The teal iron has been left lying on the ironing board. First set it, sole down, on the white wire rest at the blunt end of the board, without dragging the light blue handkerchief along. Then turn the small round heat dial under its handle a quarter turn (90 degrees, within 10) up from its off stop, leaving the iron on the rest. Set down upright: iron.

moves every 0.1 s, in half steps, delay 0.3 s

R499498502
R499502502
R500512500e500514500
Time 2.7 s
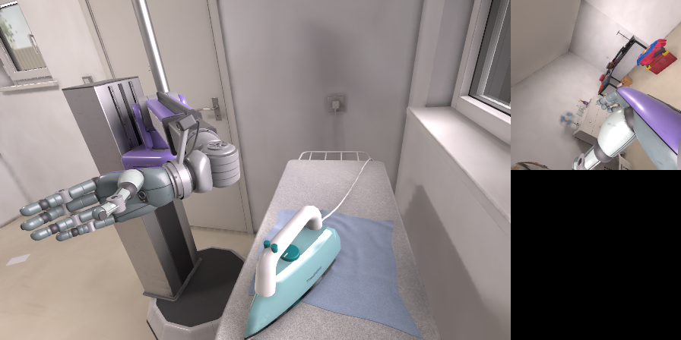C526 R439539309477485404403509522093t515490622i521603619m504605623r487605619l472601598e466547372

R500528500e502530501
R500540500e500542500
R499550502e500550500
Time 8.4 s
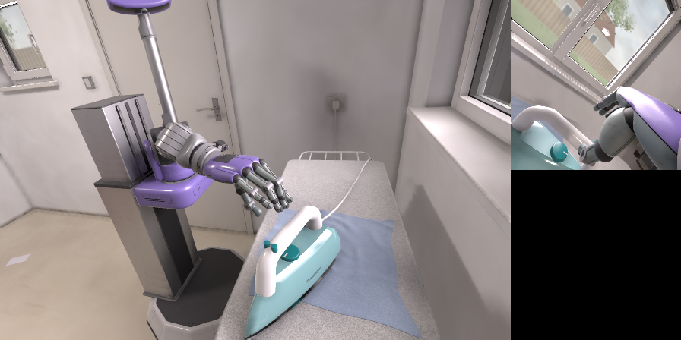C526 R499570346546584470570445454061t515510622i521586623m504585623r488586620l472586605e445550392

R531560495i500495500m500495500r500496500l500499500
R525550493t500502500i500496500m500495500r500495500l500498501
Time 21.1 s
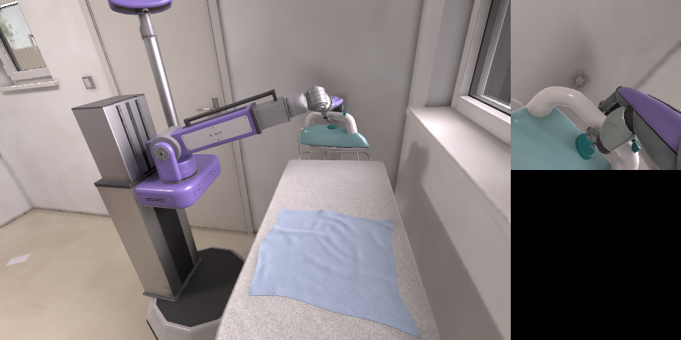C526 R568580507526587541543451576005t515536620i523559622m504552622r488552618l475558607e522554465

R492498487500484500500
R493496490500488500500
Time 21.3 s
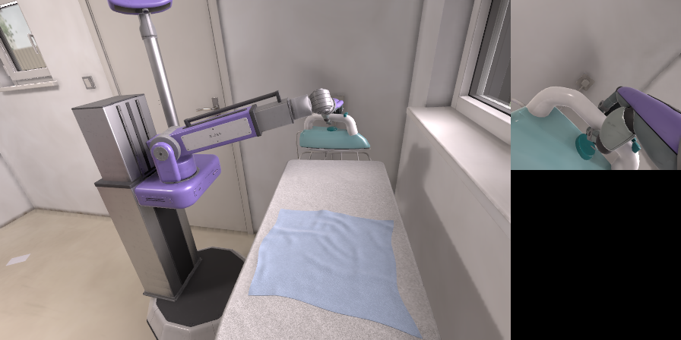C526 R567581506522587543536451579005t516536620i523559622m504551622r488552618l475558607e525555463

R494496491500490500500t504534483l501498499
hold
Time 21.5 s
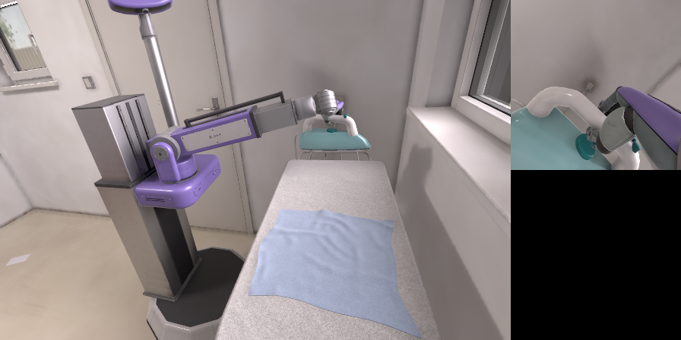C526 R567582505519587544532452582005t515536620i521559622m504551622r488552618l475558607e527556461

hold
Rl501500500
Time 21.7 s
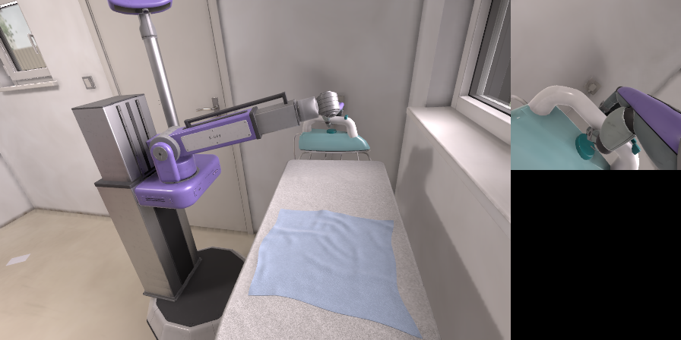C526 R566582504518587546528451583004t515536620i520559622m504551622r488552618l475558607e528556460

hold
R497490498498500499500
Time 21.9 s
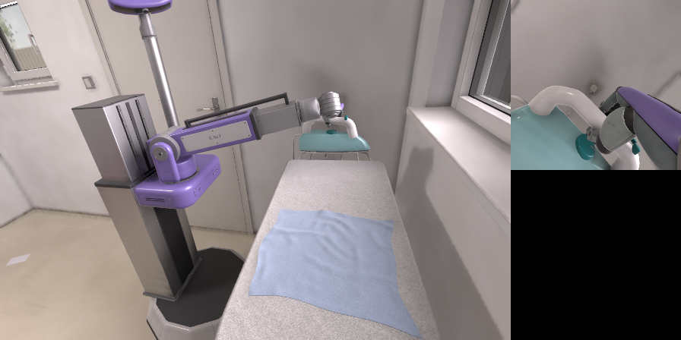C526 R566583504517587546527451583005t515536620i520559622m504551622r488551618l475557607e529557460

hold
Rt504535481i500477491m501496497r501494497l498503501
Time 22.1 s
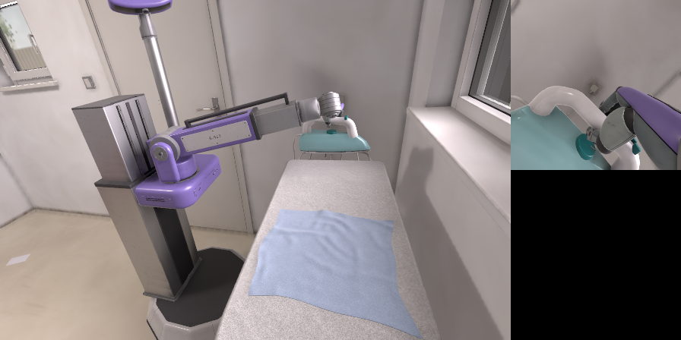C526 R566583504517587546527451583005t515536621i520559622m504551622r488551618l475558607e529556460

hold
hold
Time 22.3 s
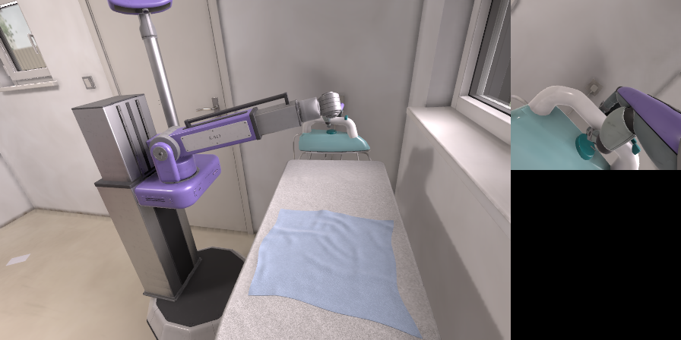C526 R566583504517587546527451583005t515536621i520559622m504551622r488551618l475558607e529556460

Rm500498500l500499500
hold
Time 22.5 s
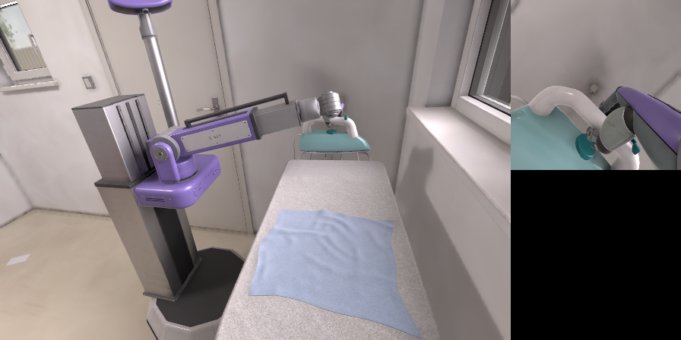C526 R566583504517587546527451583004t515536620i521559622m504551621r488551618l474559607e529556460

hold
Rm500497498l500498500
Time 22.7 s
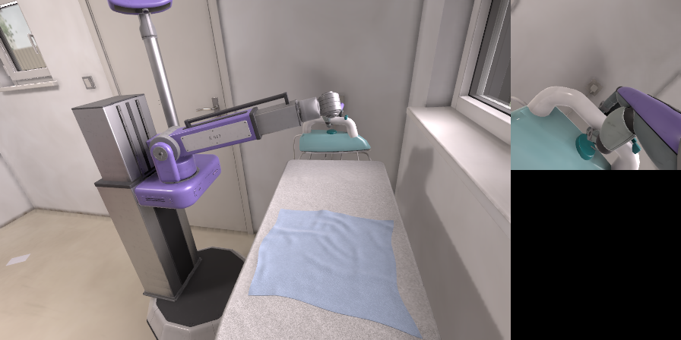C526 R566583504517587546527451583004t515536620i521559622m505551621r488551618l473561608e529556460

hold
hold
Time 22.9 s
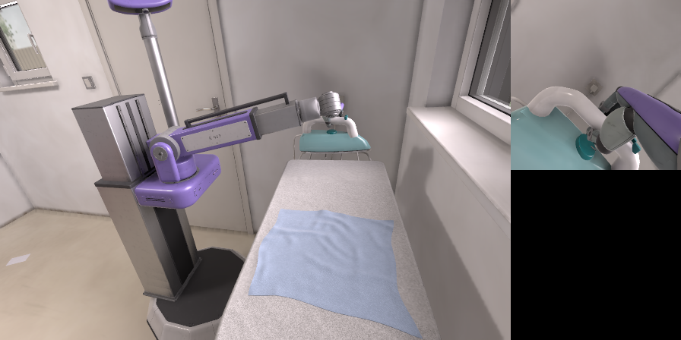C526 R566583504517587546527451583005t515536620i521559622m504551622r488551618l473559608e529556460

Rt504535482m500498499r500495498l500497499
hold
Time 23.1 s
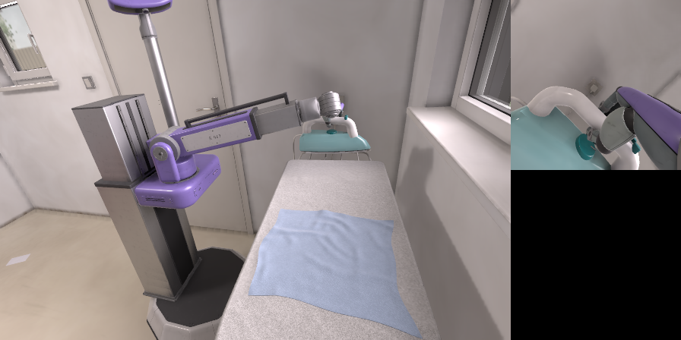C526 R566583504517587546527451583004t515536620i521559622m504551621r488551618l473559608e529556460

hold
Rl500501500
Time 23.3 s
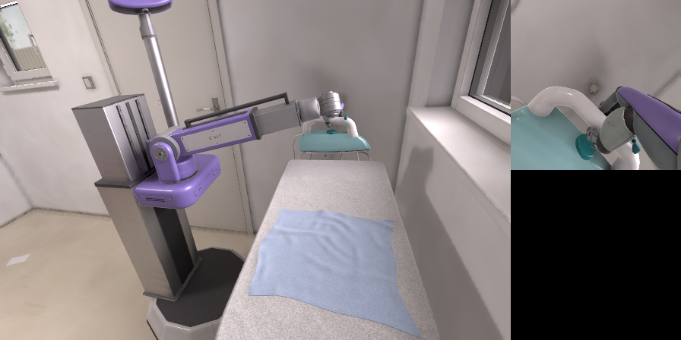C526 R566583504517587546527451583004t515536620i521559622m504551621r488551618l473558608e529556460

hold
hold
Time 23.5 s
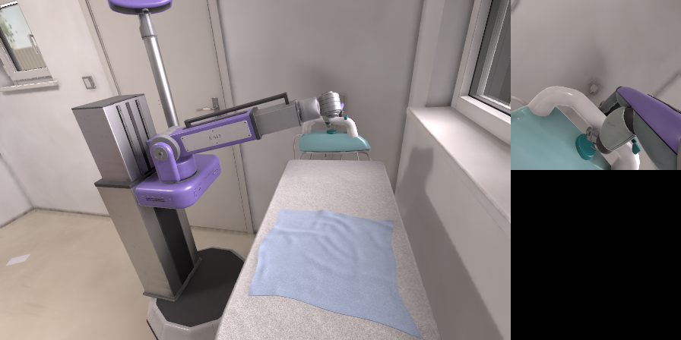C526 R566583504517587546527451583005t515536621i521559622m504551621r488551618l473557607e529556460

hold
hold
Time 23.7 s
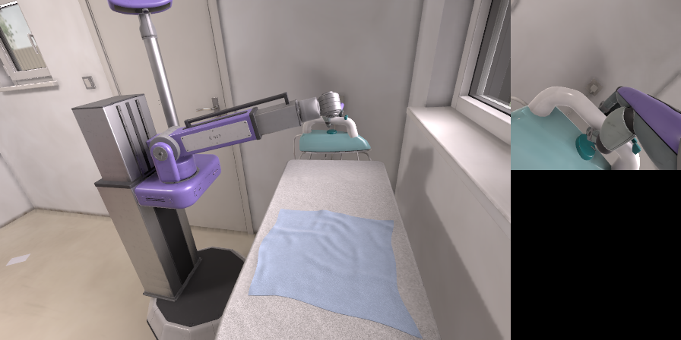C526 R566583504517587546527451583005t515536621i521559622m504551621r487551618l473558607e529556460

hold
hold
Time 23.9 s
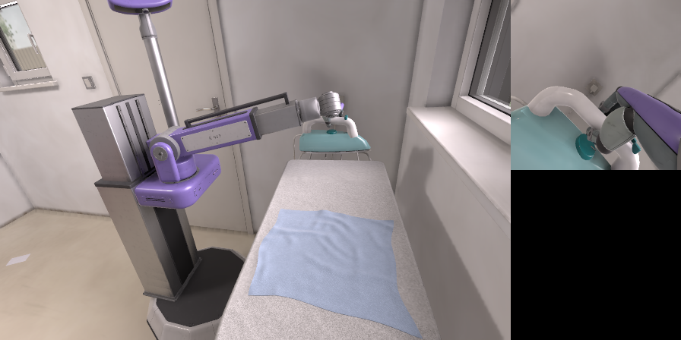C526 R566583504517587546527451583005t515536621i521559622m504551621r487551618l473558607e529556460

hold
hold
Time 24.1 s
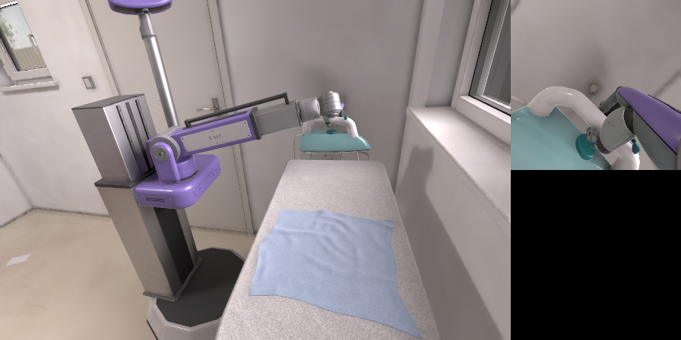C526 R566583504517587546527451583005t515536621i521559622m504551621r487551618l473558607e529556460

R498498503496500499500
R500504510494500501500m500499500l501500500
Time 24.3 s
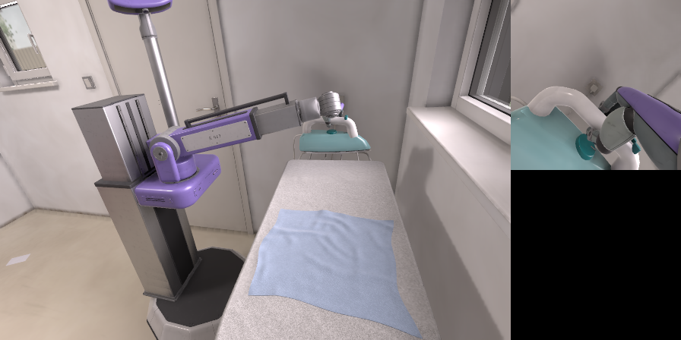C526 R566583504517587546527451583005t515536621i521559622m504551621r487551618l473558607e529556460

R501512513493500500500
R501518513493500500500
R498522506
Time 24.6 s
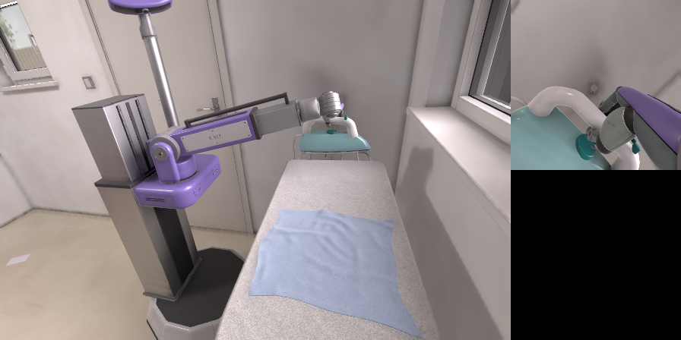C526 R566584504517588544527453584005t515536621i521559622m504551621r487551618l473558607e529557461

R497522500
R496516495t504535481m501497498r501494497l500501500
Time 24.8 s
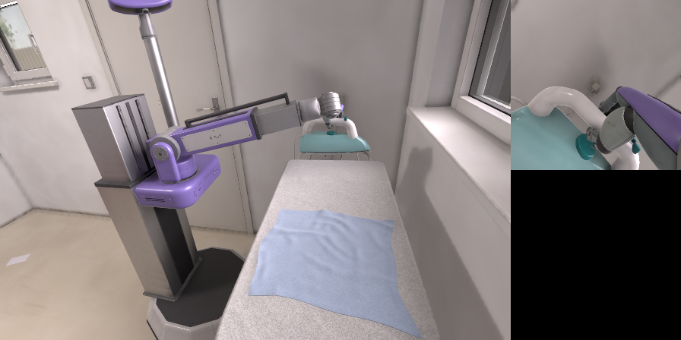C526 R567585506517589543527454585005t515536621i521559622m504552622r487551618l473558607e529557462

R496508495
R496504495
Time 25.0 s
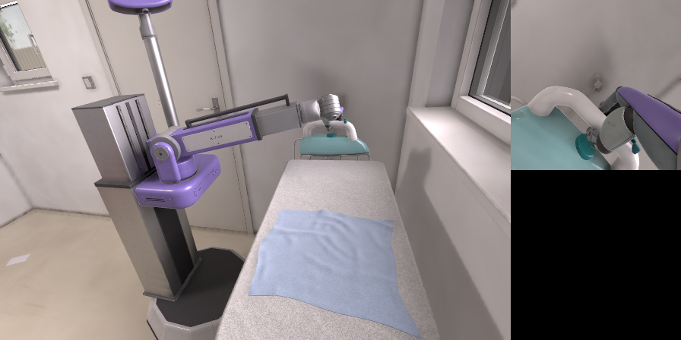C526 R567589507516589542527455585005t515536621i521559622m504552622r487551618l473558607e530559464

R495502496m500499499l500501500
R497500498
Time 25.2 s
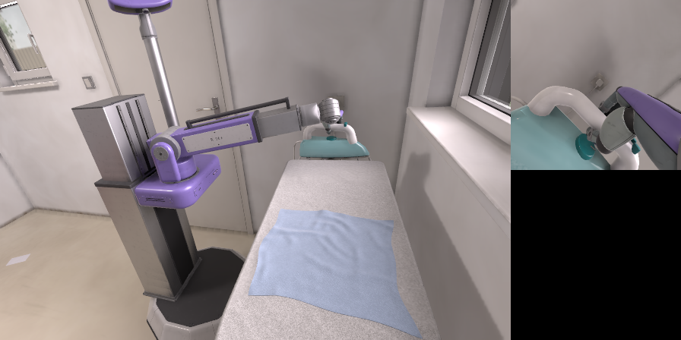C526 R567592507517589542527455585005t515536621i521559622m504551621r487551618l473559607e529563464

hold
hold
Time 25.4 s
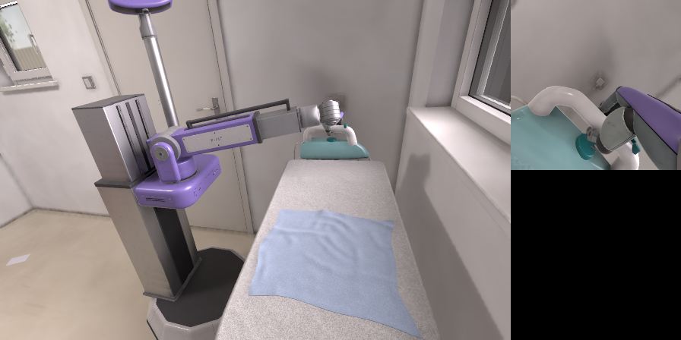C526 R567593506517589542527455585004t515536620i521559622m505551621r487551618l473559607e529563463

hold
R497492498
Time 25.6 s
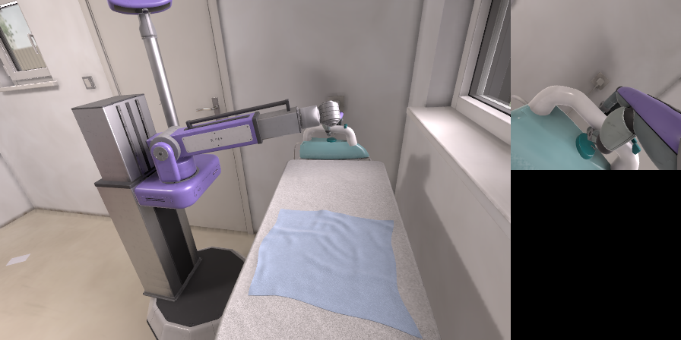C526 R567593506517589542527455585004t515536620i521559622m505551621r487551618l473560607e530563463

hold
hold
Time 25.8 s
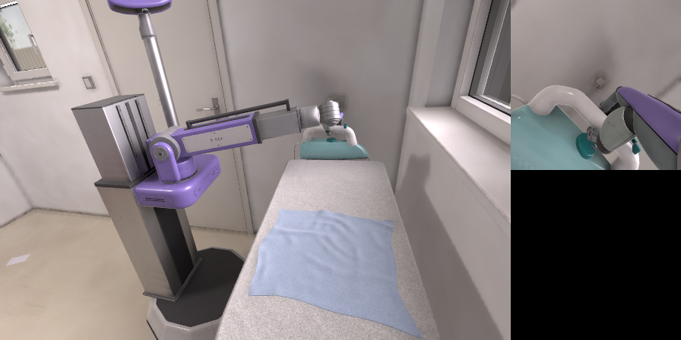C526 R567593506517589542527455585004t515537620i521559622m505551621r487551618l473560607e530563463

hold
R497490498
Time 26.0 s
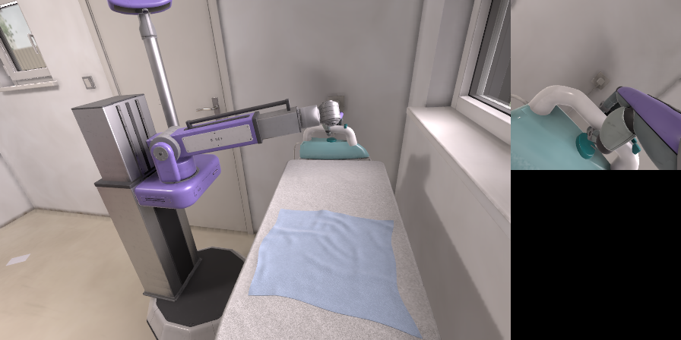C526 R567593506517589542527455585004t515536620i521559622m505551621r487551618l473560607e529563463

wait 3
R497498498500500500500t503531485i499478492m500499501r501495498l500501500
Rt501515495i500490497m500499500r501498499
Rt500499500i501499500m500500499r500500499l500499500
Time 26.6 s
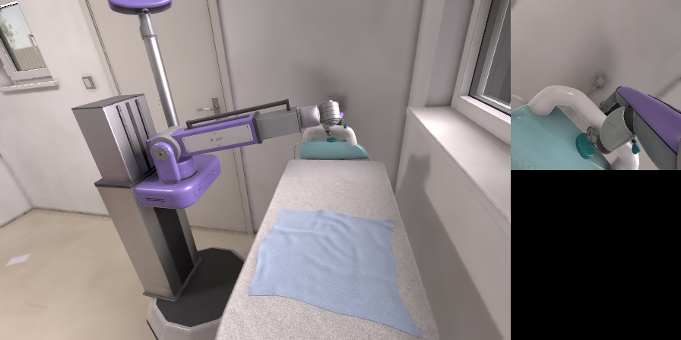C526 R567593506517589542527455585004t515536620i521559622m505551621r487551618l473560607e529563463

Ri501499500m500500499r500500499l500501500
Ri500499500m500501500r500501500
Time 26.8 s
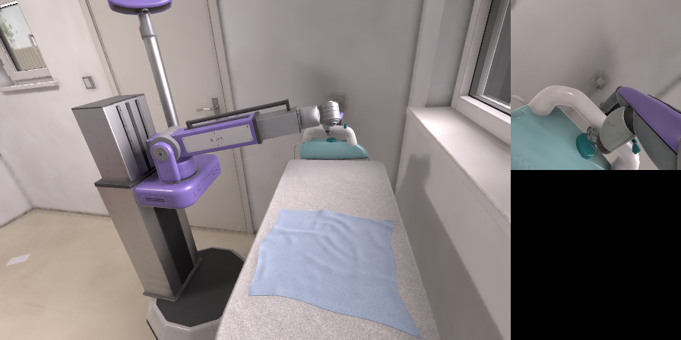C526 R567593506516589542527455585005t515536620i519561622m505552622r487552618l473561607e529563463

Rt500501499i500499499m500502500l500502500
Rt500499500i500501500m500503500r500502500l500502500
Rt500495500i500505499m500507500r500505500l500506500
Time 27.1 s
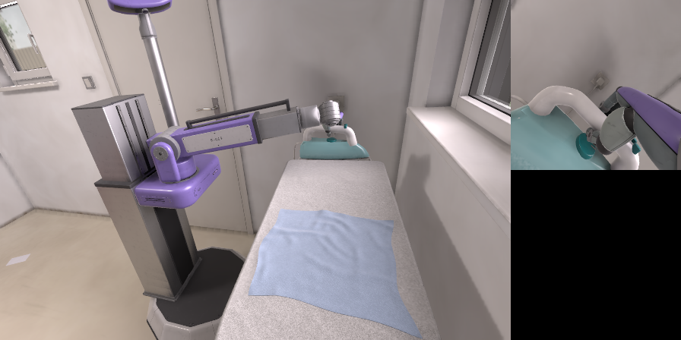C526 R567593506516589542527455585009t515534621i521562623m505552621r487553618l473561607e530563463

Rt500489501i500512499m500514501r500511501l501508500
Rt500487501i500515499m500518501r500515501l500512500
Rt500488501i500514500m500517501r500517501l500511500
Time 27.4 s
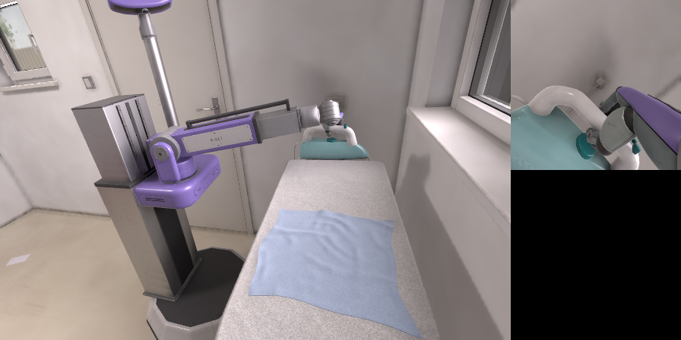C526 R567593506516589541527455585011t515533620i521564623m505554621r487554618l473563607e530563463

Rt500489501i500511501m500514501r500518501l500510499
Ri500507501m500510501r500513501l500509498
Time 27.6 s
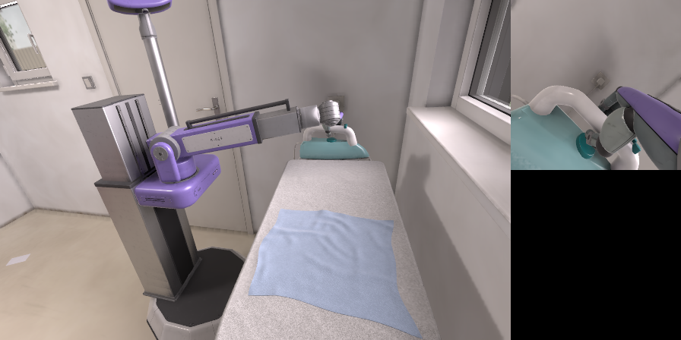C526 R567593506516589541527455585021t515529621i521568622m505560622r487559618l473567607e529563463

Ri500503500r500508500
Rt500497500i500499500
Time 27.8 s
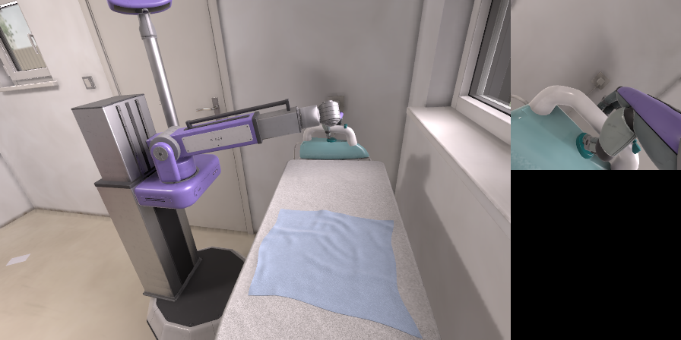C526 R567593506516589541527455585040t515520622i521578622m505573622r487569619l473575607e529563463

R503496500504502498500t500497500i500498500
R508494499510504497500t500497500
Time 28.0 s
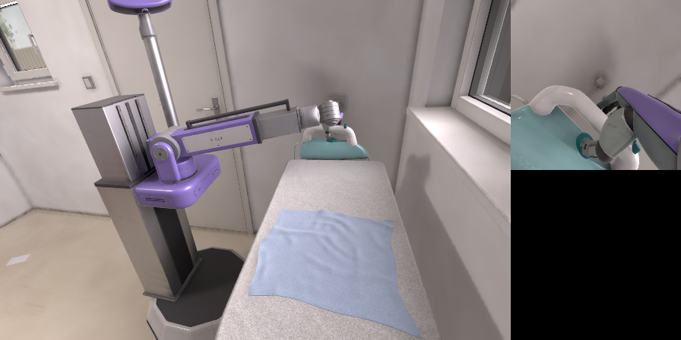C526 R567593506516589542527455585053t515515622i521585623m504581623r487581620l473582606e529563463

R515490496512506497500
R518486496515506496500t500498500
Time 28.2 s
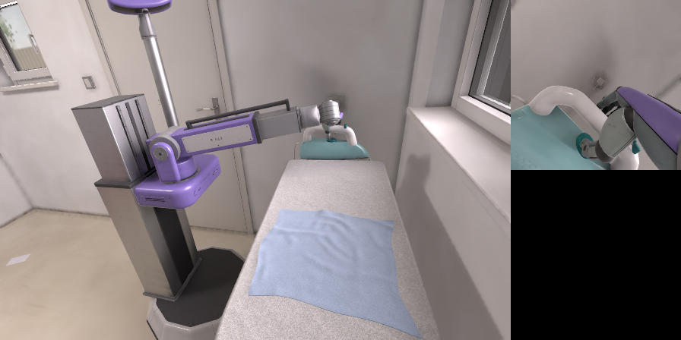C526 R567593506517589542527455585054t515514622i521584623m504582623r487583619l473584606e529563463

R520484497518506496500t500501500
R519486494518506496500t500501500
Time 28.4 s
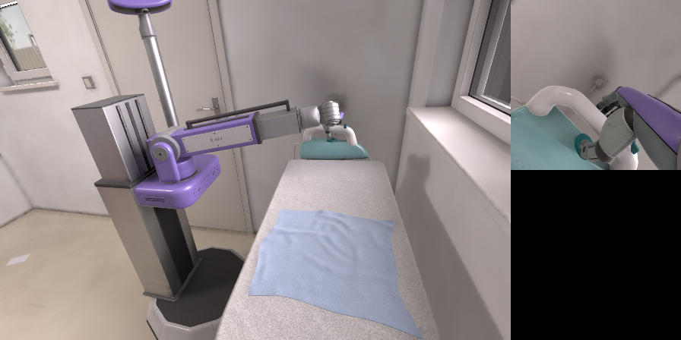C526 R568592506518588544528453584055t515513622i521583623m504582623r487583619l473584606e530564463

R518488496516508494500
R515490496514506495500
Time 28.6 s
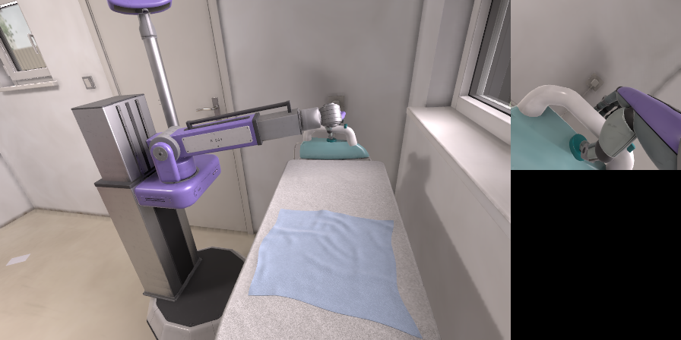C526 R570591506520585549529447580056t515511622i521583623m504582623r487583619l473584606e531566461

R510494497510504497500
hold
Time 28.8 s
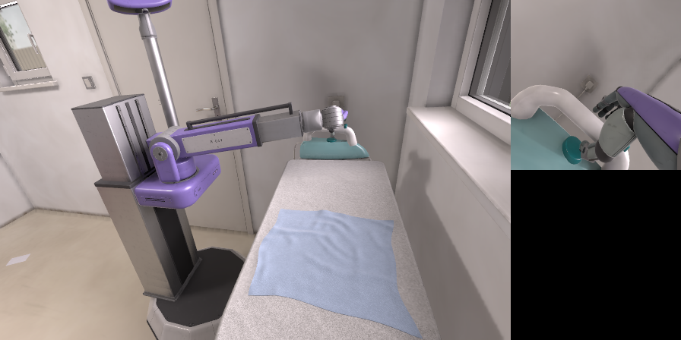C526 R573589506523581554530442576055t515512622i521583623m504582623r487583619l473584606e531567460

hold
hold
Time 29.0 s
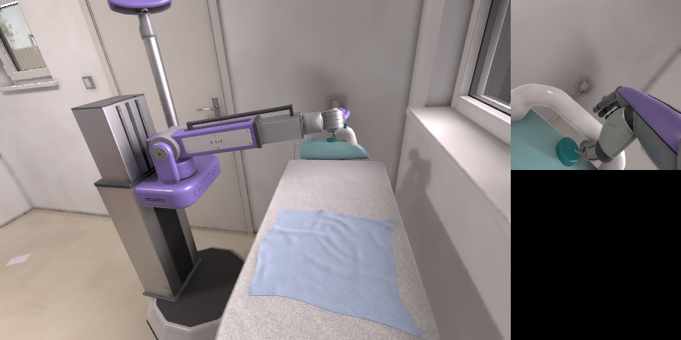C526 R574589506525579557531438572055t515512622i521583623m504582623r487583619l473584606e532568459

hold
R499500502503500500500
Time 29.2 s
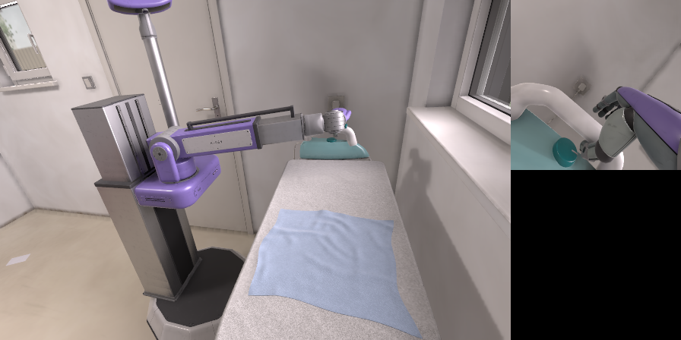C526 R575589506525578557531437571055t515512622i521583623m504582623r487583619l473584606e532569459

R499502504504500498500
R499504504504502498500
R499506502504502498500
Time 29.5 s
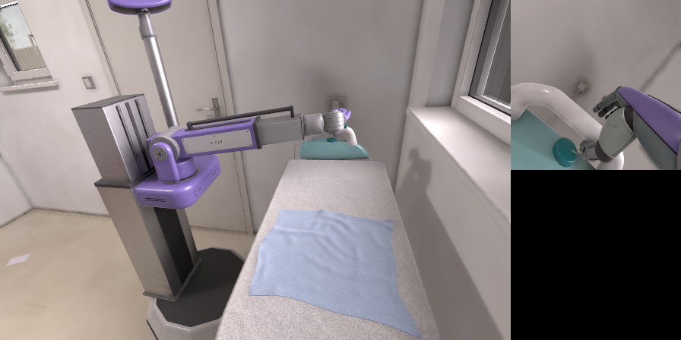C526 R575589506525578557531437571055t515512622i521583623m504582623r487583619l473584606e532569459

R497508500503500500500
R498508499
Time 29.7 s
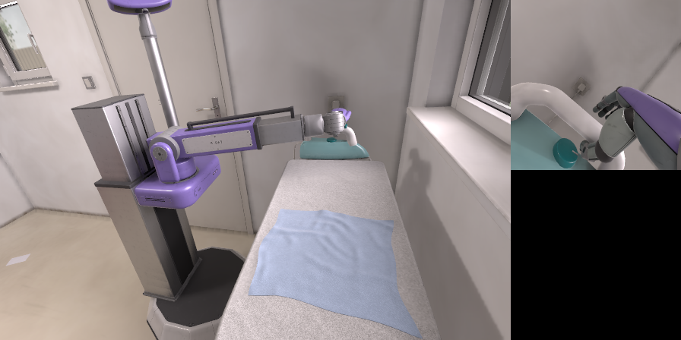C526 R575589507526577559530436570055t515512622i521583623m504582623r487583619l473584606e532570460

R498508499
R498508499
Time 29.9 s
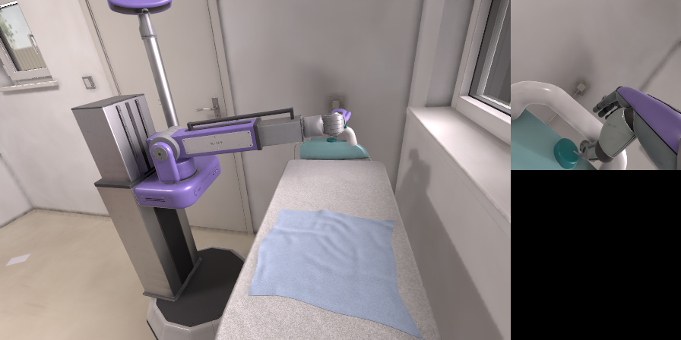C526 R575590507527576559531435569055t515512622i521583623m504582623r487583619l473584606e531571460

R498508499
R498496499
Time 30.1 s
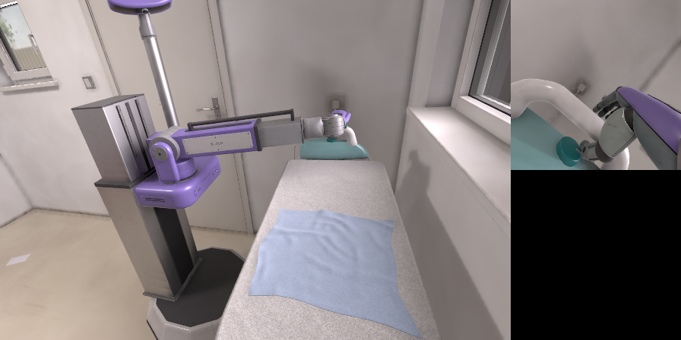C526 R575591507526576560531435569055t515513622i521583623m504582623r487583619l473584606e532572460

Rt500496501
Rt500495501
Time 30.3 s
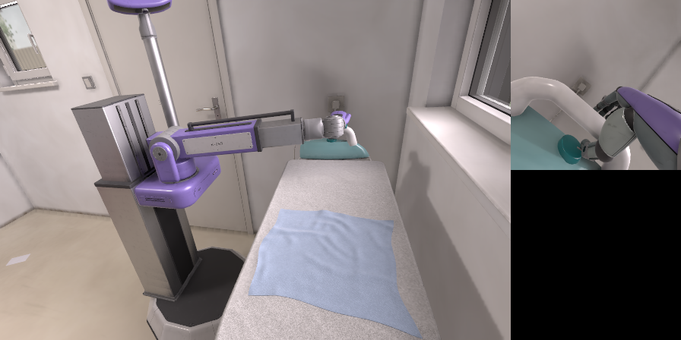C526 R575592507526576560531435569052t515515622i521583623m504582623r487583619l473584606e532573460

Rt500498500
hold
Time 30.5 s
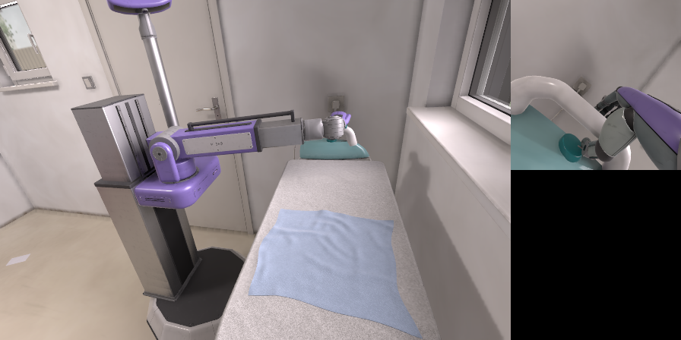C526 R575591507526576560531435569054t515514622i521583623m504582623r487583619l473584606e532572460

Rt500498500
R498500499t500497500
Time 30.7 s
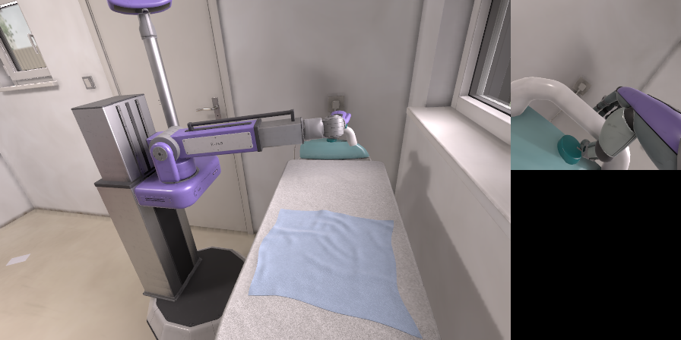C526 R575591507526576560531435569054t515514622i521583623m504582623r487583619l473584606e532572460

R498504499
R500506497
R499506494
R499504492t500495501
R497502490t499493501
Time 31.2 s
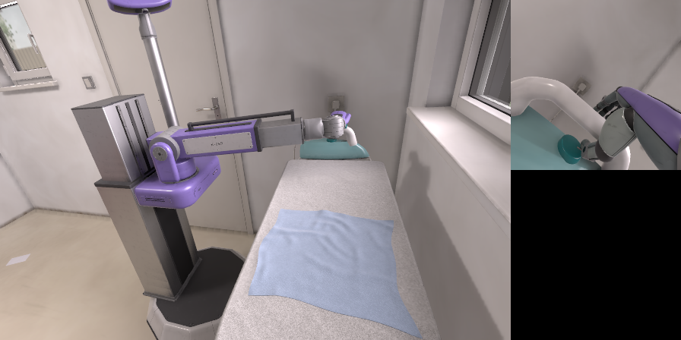C526 R575592507526576560531435569053t515515621i521583623m504582623r487583619l473584606e532573459

R495502489t499492501
R495502489t499491501
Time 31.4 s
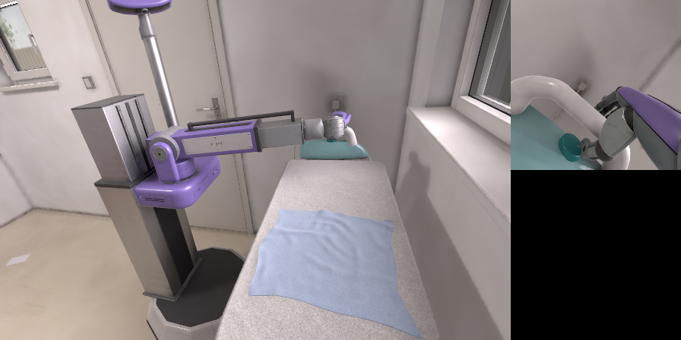C526 R575592506526576560531435569052t516516621i521583623m504582623r487583619l473584606e532573459

R495502489t500490501
R493502490t500489501
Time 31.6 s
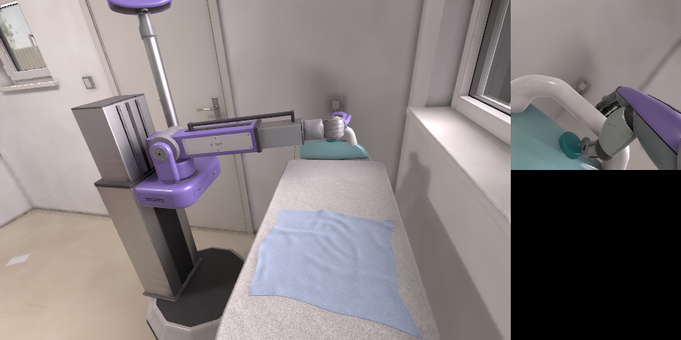C526 R575592505526576560531435569051t515517621i521583623m504582623r487583619l473584606e531573458

R491502491t500488501
R490502493t500487501
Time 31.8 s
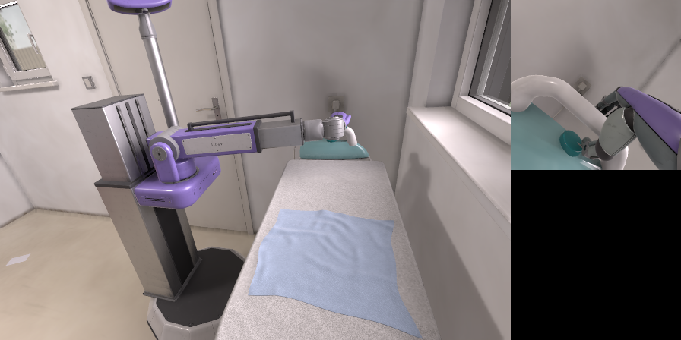C526 R574592504526576560531435569051t515517622i521583623m504582623r487583619l473584606e531573457

R491504496t500487500
R491504496t500487500
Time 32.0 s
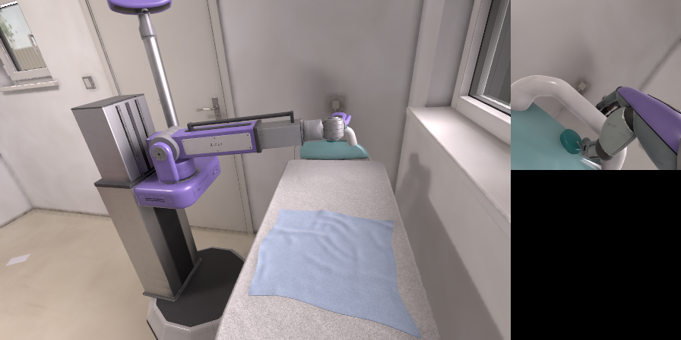C526 R574592503526576560531435569052t515516622i521583623m504582623r487583619l473584606e530573457

R492504497t501487500
R494504498t501488500
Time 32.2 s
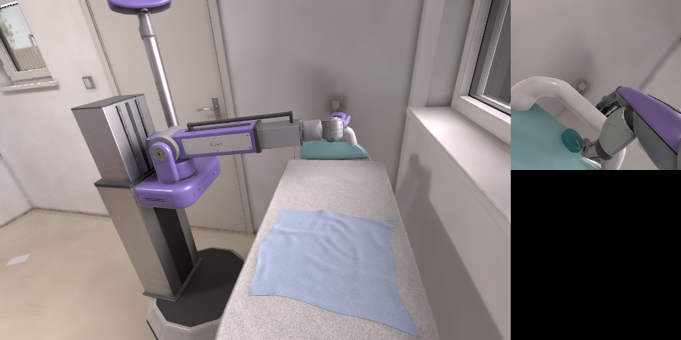C526 R573592503527576560531435569052t515515622i521583623m504582623r487583619l473584606e530573456

Rt501489500
Rt500491499
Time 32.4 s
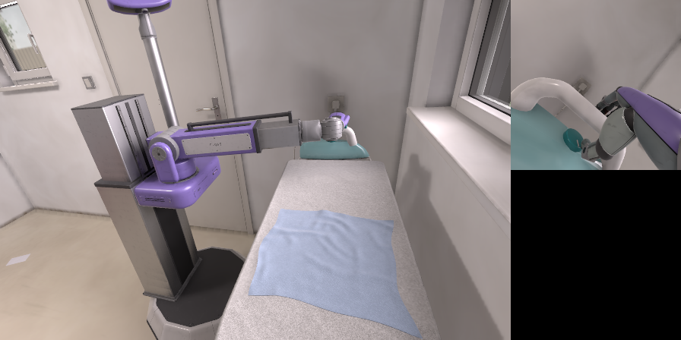C526 R572592503526576559531435569053t515514621i521583623m504582623r487583619l473584606e529573456

Rt500492499
Rt500493499
